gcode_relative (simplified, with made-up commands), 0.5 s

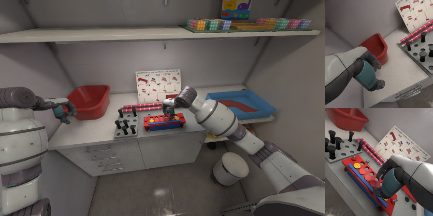R 625 -124 1016, 1 1 -100, 94 33 1, 40, tips 21 28 153, 30 88 155, 6 88 155. L 615 459 1091, -1 1 -100, -100 1 1, 43, tips 21 -26 153, 30 -89 155, 6 -90 154. Base. Head -8 42. Camera 116 -12 1551, 74 -10 -67, -14 -99 0

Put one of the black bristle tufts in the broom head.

T1 G91 G1 X-13.2 Y120.2 Z-0.3 A-0.4 B0.5 C14.1 S40.0
